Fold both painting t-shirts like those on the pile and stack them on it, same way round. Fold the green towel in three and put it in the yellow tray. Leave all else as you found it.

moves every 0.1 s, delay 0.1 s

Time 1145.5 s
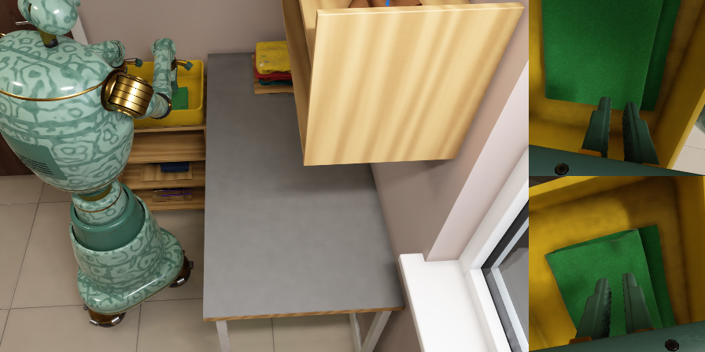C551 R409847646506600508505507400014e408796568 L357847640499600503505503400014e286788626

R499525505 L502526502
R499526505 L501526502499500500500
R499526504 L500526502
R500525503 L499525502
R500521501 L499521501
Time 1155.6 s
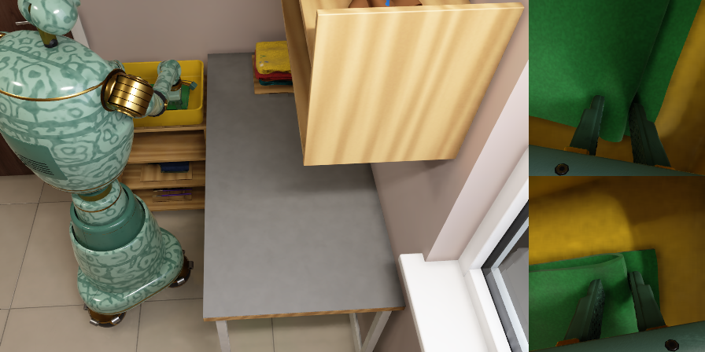C551 R410870646505599511505511401027e404794570 L352870643500599510505510401027e288780632

R500500499500500500497 L500500500500500500497
hold
R500500500499500500497 L500500500500500500497
hold
R500500500500500500497 L500500500500500500497
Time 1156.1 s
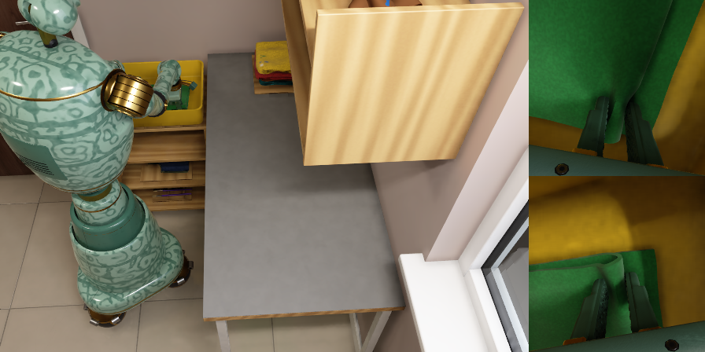C551 R410870645505599511505511401020e404794570 L352870643500599510505510401019e288780632

hold
R501501499500500500497 L500500499500500500497
hold
R500501500500500500497 L499500500500500500497
R500500500
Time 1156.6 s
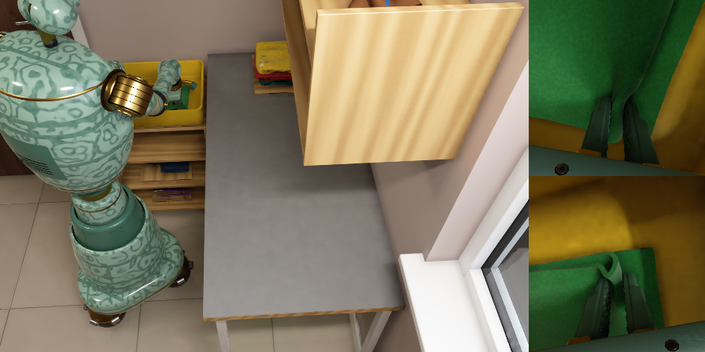C551 R410870645505599511505511401015e404794570 L352869643500599511505511401014e288780632

R500500500500500500497 L500500500500500500497
hold
R501501499500500500497
hold
hold
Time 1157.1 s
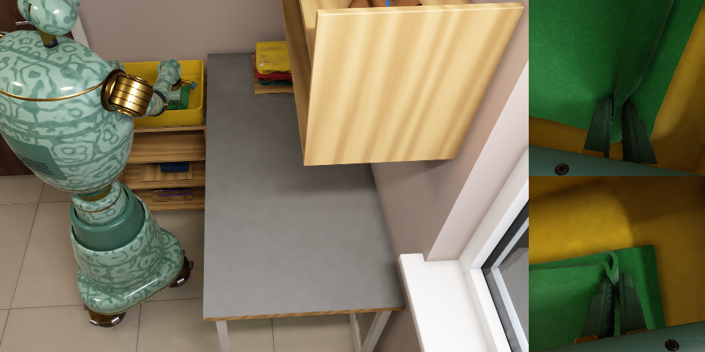C551 R410869646504599511505511401007e404794570 L352869643500599511505511401012e288780632

hold
L500500500500500500494
L500500500500500500494
L500500500500500500495
L500501500500500500495
hold
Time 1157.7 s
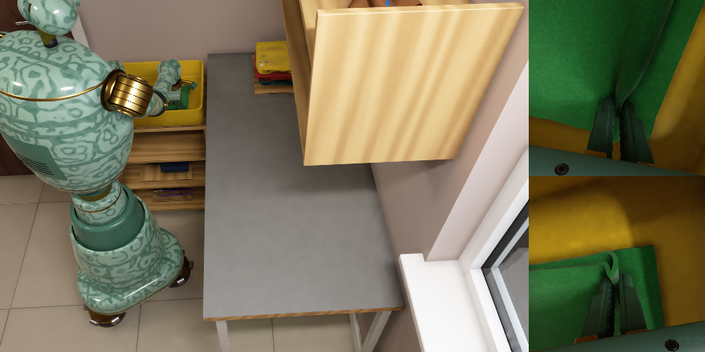C551 R410869645504599511505511401007e404794570 L352869643500599511505511401008e288780632

hold
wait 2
R500498500e504502499 L500497501
R500495501501500500500e504503497 L500494502501500500500
R500491504502500500500 L500490504502500501500
R500487506503500500500 L500487506503500501500
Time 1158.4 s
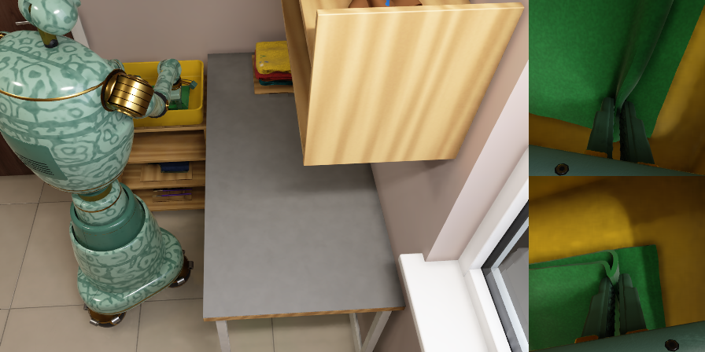C551 R410868646504599512505512401007e405795569 L352868644500599512505512401008e288780632

R499487508503500500500 L499487508503500500500
R499489510503500500500 L499489509503500500500
R499490510503500500500 L499491509503500500500
R500494507 L499494507
R500497504501500500500 L500497504
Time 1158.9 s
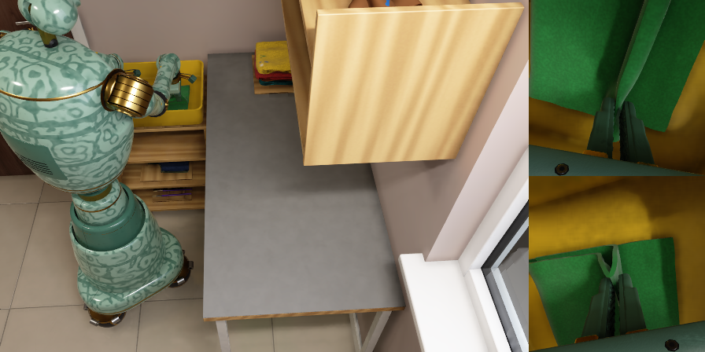C551 R410862650505598517505517402007e405794570 L351862648499599517505517402008e286777634

hold
hold
hold
R500496503501500500500 L499496503501500500500
R499492508503500500500 L499492507503500500500
R499487513504500501500 L499488512504500501500
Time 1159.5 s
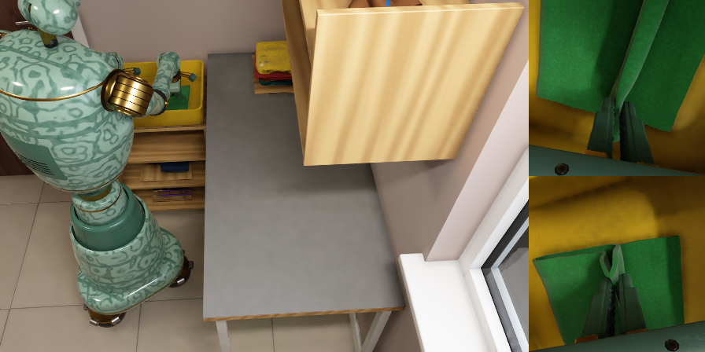C551 R410861652505598518505518402007e405794571 L351861650499598518505518402008e286776634

R499485515504500501500 L499485515504500501500
R499484517505500500500 L499483517505500500500
R499483517505500500500 L499483517505500500500
R499482517505500500500 L499482517505500501500
R499482517505500500500 L499483517505500501500
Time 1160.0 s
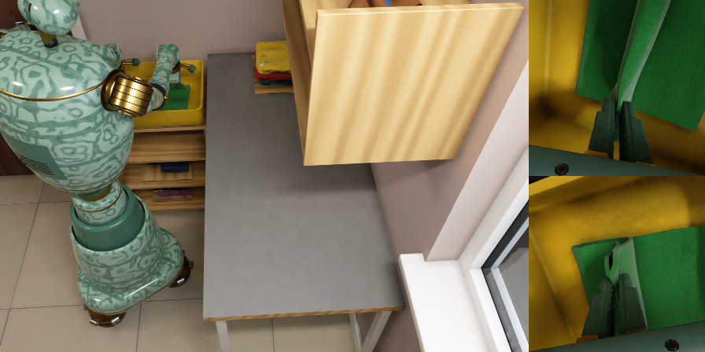C551 R409853661504596526505526404007e404790574 L351853659499596527505527404007e285772636

R499483518505500500500 L499483518505500500500
R499483518505500500500 L499483517505500500500
R499483516505500501500 L499482516505500500500
R499481515505500501500 L499481515505500500500
R499479512504500500500 L499480512
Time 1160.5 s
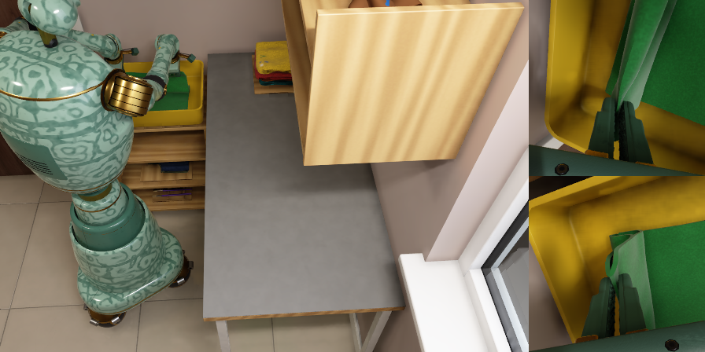C551 R409844670503594535505535406007e404785579 L351843668499594535504535407007e284768638

R499479508503500500500e503497502 L499479508502499500500
R499482504e504499501 L500481504
R501486500 L500486500
R501498493498500500500 L500499493499500501500
R501510486497500500500 L501511487497500500500
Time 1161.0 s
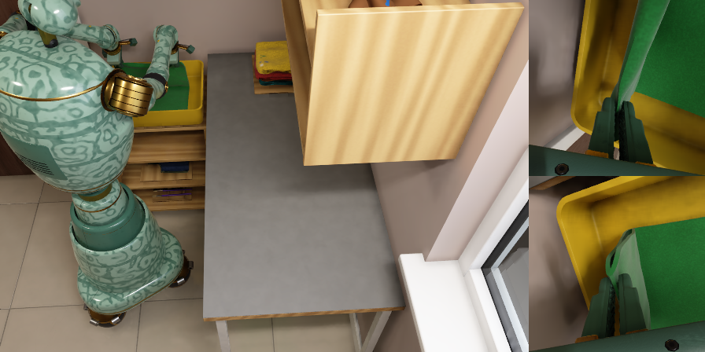C551 R409835673503592538505538408007e405783580 L350835671498593538505538408007e282763640

R501516483497500500500 L501516483497500500500
R501517483498500499500 L501516482497500500500
R500517483498500500500 L501516482
R500516483497500500500 L501517483498500500500
R501516483497500500500 L501517483497500500500
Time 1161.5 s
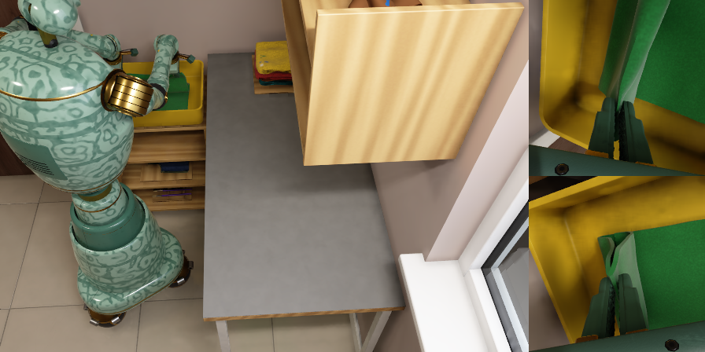C551 R409843664503594533505533406007e404790574 L351843662498594533505533406007e283767639

R502517483497500500500 L501516483497500500500
R501517483497500500500 L501516483497500499500
R501516482497500500500 L501517482497500499500
R501516482497500499500e503510488 L500516483497500500500
R501516483497500499500e503509489 L501516483497500500500
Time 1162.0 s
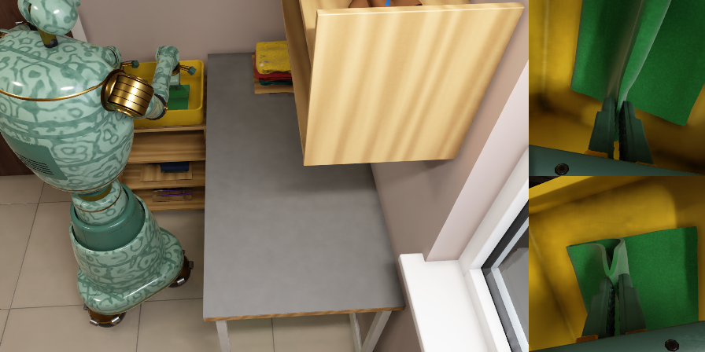C551 R410852655503596528505528404007e404796568 L351853653499596528505528404007e285772636

R501517483497500500500 L501516483497500500500
R500516484497500500500 L501516483497500500500
R500512487 L501513486497500499500
R500509490498500500500 L500509490
R501505494 L499504494
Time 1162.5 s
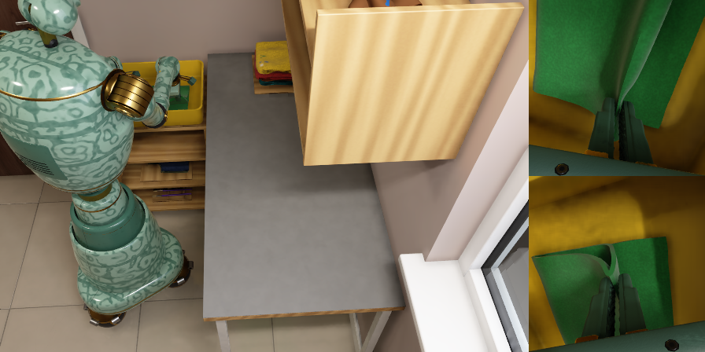C551 R410860647504597524505524403007e404801562 L352861645499597523505523403007e286777634

L500501498
hold
hold
R500500498 L500500498
R500501496 L500501496
R500501494 L500501494499500500500
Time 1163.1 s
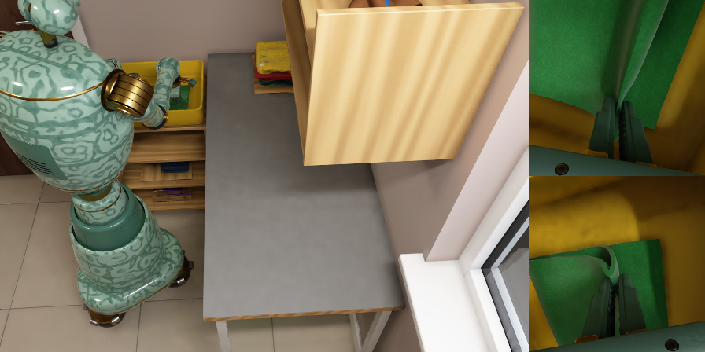C551 R410862646504597523505523403007e404801561 L352861644499597523505523403007e286778633

R500501492499500500500 L500502492
R501502492 L500502491
R501503492 L501502492499501500500
R500502493499500500500 L501502493
R500501495 L500501495
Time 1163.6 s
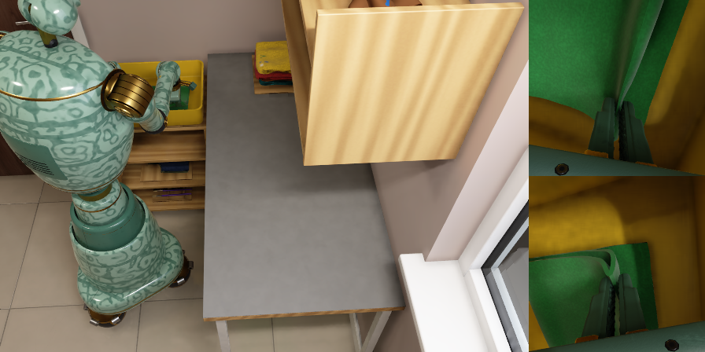C551 R410863642504598522505521402007e404803558 L352863640499598521505521402007e286779633

L500500497
hold
hold
hold
R500504498499500500500 L500504499498500500500
R500508496497500500500 L500508497497500500500
